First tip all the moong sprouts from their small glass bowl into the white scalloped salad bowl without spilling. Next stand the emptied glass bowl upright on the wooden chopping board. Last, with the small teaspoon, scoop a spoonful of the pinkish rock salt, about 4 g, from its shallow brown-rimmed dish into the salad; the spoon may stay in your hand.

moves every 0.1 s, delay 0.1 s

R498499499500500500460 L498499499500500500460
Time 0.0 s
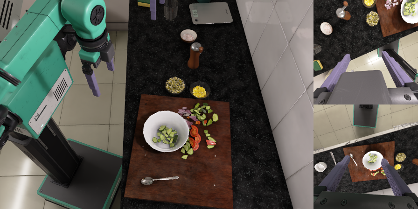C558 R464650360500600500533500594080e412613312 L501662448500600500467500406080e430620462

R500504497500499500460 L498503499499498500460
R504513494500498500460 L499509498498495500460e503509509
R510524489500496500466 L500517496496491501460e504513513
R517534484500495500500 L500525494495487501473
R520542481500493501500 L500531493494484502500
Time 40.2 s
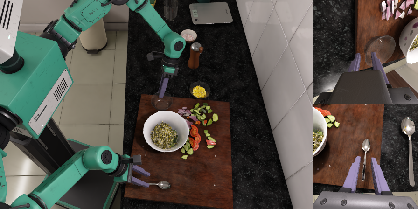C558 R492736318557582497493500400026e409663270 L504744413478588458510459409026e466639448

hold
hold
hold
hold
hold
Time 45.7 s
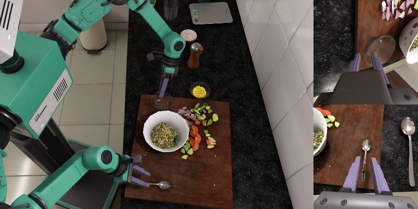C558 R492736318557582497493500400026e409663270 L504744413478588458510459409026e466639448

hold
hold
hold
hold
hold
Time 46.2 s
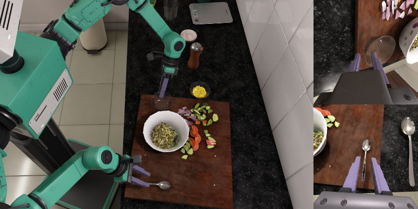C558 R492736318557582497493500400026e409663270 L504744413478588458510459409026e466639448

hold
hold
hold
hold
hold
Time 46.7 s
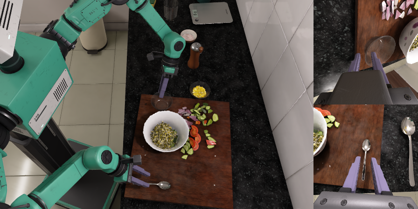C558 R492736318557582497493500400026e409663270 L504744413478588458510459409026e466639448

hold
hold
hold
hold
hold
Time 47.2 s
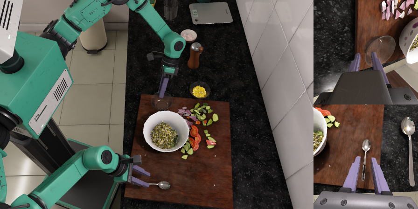C558 R492736318557582497493500400026e409663270 L504744413478588458510459409026e466639448

hold
hold
hold
hold
hold
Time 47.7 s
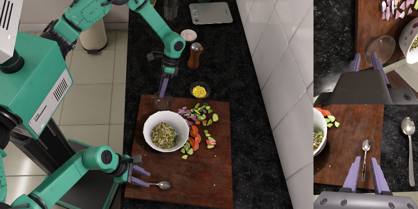C558 R492736318557582497493500400026e409663270 L504744413478588458510459409026e466639448

hold
hold
hold
hold
hold
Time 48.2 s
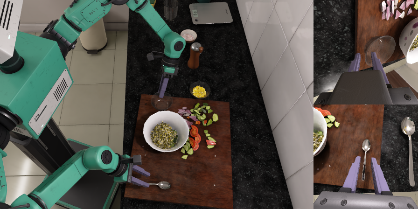C558 R492736318557582497493500400026e409663270 L504744413478588458510459409026e466639448

hold
hold
hold
hold
hold
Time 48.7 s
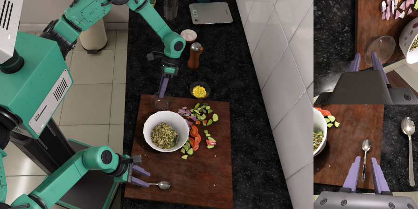C558 R492736318557582497493500400026e409663270 L504744413478588458510459409026e466639448

hold
hold
hold
hold
hold
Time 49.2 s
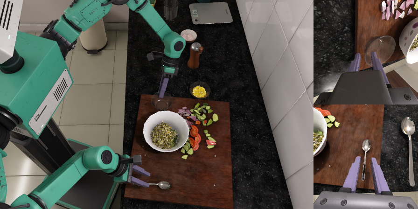C558 R492736318557582497493500400026e409663270 L504744413478588458510459409026e466639448

hold
hold
hold
hold
hold
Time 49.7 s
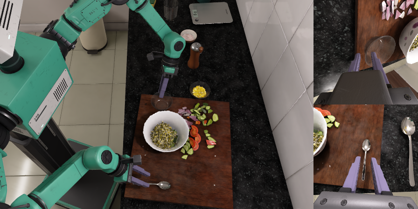C558 R492736318557582497493500400026e409663270 L504744413478588458510459409026e466639448

hold
hold
hold
hold
hold
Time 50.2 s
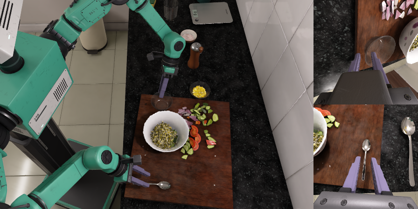C558 R492736318557582497493500400026e409663270 L504744413478588458510459409026e466639448

hold
hold
L498491503
L498481508500500499500
L499471518501499497500
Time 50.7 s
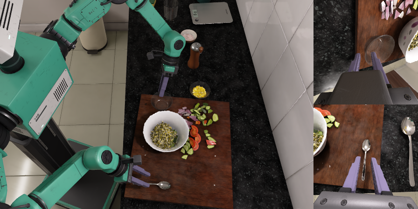C558 R493737318557582497493500400026e409663270 L504741414478588458509459409026e465638449

L501467528502498495500
L505472540504496491500
L508480549505495488494
L511486554506494486500
L513489555506493484500
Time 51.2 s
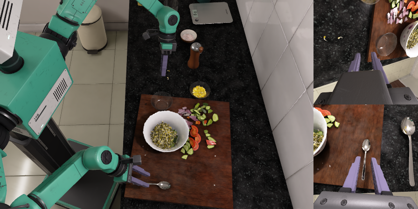C558 R492736318557582497493501400026e409663270 L506729430492592462509462408026e452628455

L514492556507493484500
L515495556507492484500
L516497556507492484500
L516498556507493483500
L516499557507493483500
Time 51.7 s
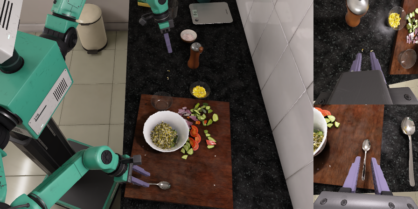C558 R492736318557582497494501400026e409663270 L515725462527593474512470405020e440628465

L516498557507492483500
L517499556507492484500
L518500556507492484500
L520503555507492483500
L522506555507492483500
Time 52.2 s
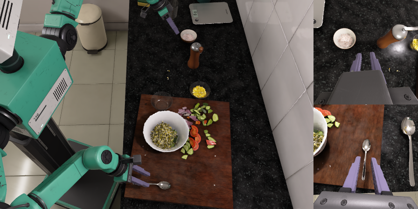C558 R492736318557582497494501400026e409663270 L525725492556582489517476404020e431638475

L523510553507492484500
L523515549507492484500
L521524538506493487500
L517531525504495490500
L510529511503497495500
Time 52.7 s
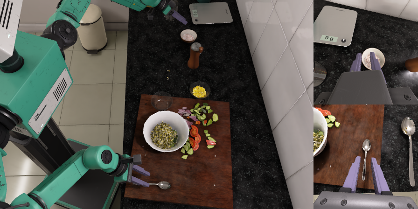C558 R492736318557582497494500400026e409663270 L536735516575565504523480405020e431661482

L504521501
L499511498
L498503499
hold
hold
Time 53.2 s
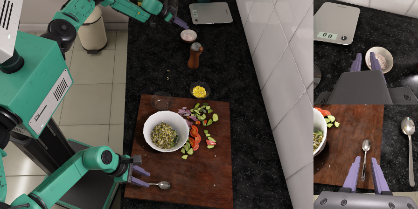C558 R492736318557582497493500400026e409663270 L538743517577563507524481405020e436668481

hold
L499499499
hold
hold
hold
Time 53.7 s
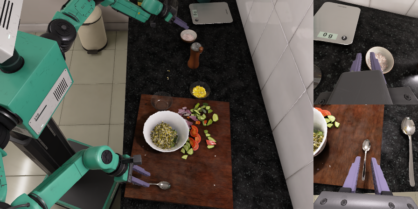C558 R492737318557582497493500400026e409663270 L538743518577563507524481405020e436668481

hold
hold
hold
hold
hold
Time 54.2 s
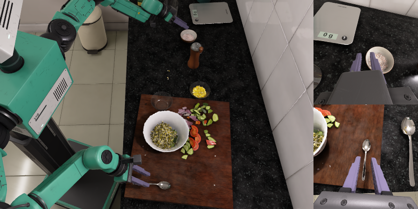C558 R492736318557582497493500400026e409663270 L538743518577563507524481405020e436668481

hold
hold
hold
hold
hold
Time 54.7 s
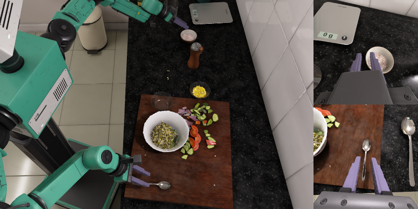C558 R492736318557582497493500400026e409663270 L538743518577563507524481405020e436668481

hold
hold
hold
hold
hold
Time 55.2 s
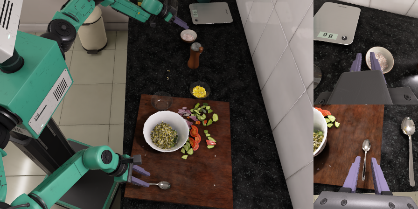C558 R492736318557582497493500400026e409663270 L538743518577563507524481405020e436668481

hold
hold
hold
hold
hold
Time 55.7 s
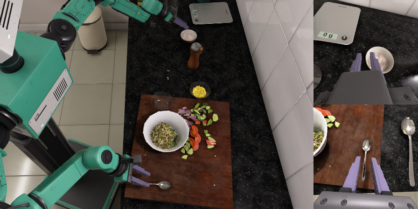C558 R492736318557582497493500400026e409663270 L538743518577563507524481405020e436668481

R499509500499501500492 L499504499500500499500
R499518500 L500510498
R499523500500501499500e504517502 L501514497e505504497
R499523499e501521501 L501513497501499500480e505503497
R498519499e502516502 L499508498
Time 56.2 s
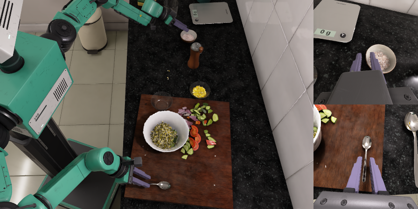C558 R493744318557582495492500400018e411667271 L539748517578563507524481405020e438670480

R498513499e502510502 L498501499500500500500
R498507500
hold
hold
R499499500500500500482 L500499499
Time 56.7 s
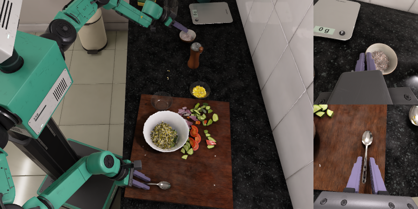C558 R492749318557582495492500400018e411672271 L539749517578563508525481405004e439670480

hold
hold
hold
hold
hold
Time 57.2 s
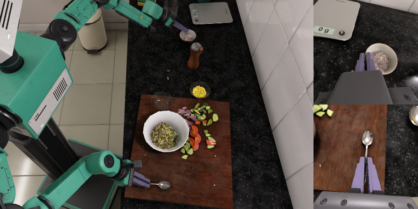C558 R492749318557582495492500400006e411672271 L539749517577563508525481405004e439670480

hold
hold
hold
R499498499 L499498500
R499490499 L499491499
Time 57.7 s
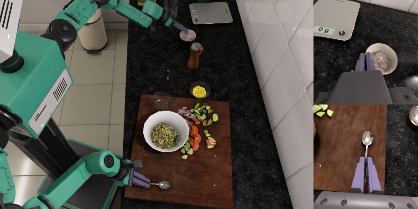C558 R492749318557582495492500400006e411672271 L539749517577563507525481405004e439670480

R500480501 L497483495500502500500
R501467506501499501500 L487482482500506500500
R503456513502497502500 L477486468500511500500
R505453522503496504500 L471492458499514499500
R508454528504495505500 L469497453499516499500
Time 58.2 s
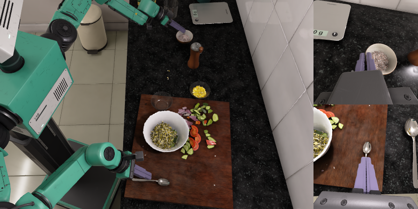C558 R494734322556583498495502400000e410666271 L533743508577563500515482403004e431664482

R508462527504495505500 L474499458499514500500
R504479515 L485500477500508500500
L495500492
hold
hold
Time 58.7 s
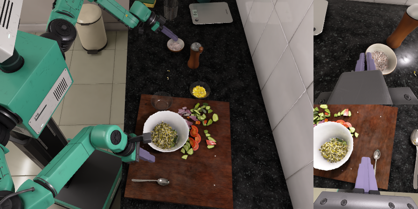C558 R497721331551586505500506400000e416658274 L525743495577563488499481402004e422659483

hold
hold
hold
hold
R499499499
